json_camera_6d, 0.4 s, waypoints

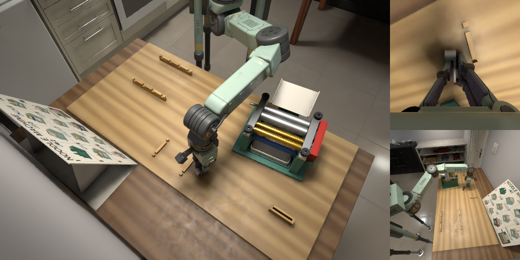R 26 115 839, 4 55 83, -53 -70 48, 13. Base. Camera 795, -3 -55 -83
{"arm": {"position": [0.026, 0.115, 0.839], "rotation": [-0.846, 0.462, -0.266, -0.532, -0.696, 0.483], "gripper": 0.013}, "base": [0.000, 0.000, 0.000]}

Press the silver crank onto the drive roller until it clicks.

{"arm": {"position": [0.026, 0.115, 0.839], "rotation": [-0.846, 0.462, -0.267, -0.533, -0.695, 0.482], "gripper": 0.000}, "base": [0.000, 0.000, 0.000]}
